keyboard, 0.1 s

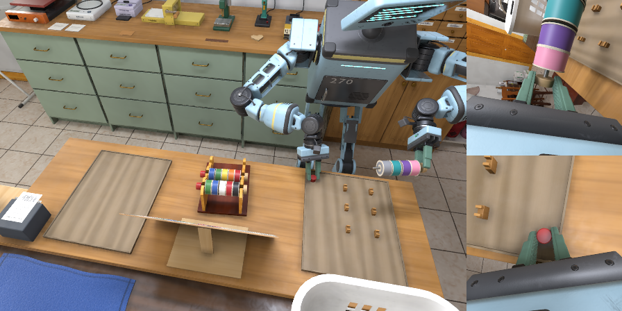R 311 929 760, 8 86 -50, -98 -1 -18, 25. L 615 750 655, -24 38 -89, -4 91 41, 30. Base. Camera 955, 0 73 68, 100 0 0

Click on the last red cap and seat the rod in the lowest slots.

R> x25 L> x30
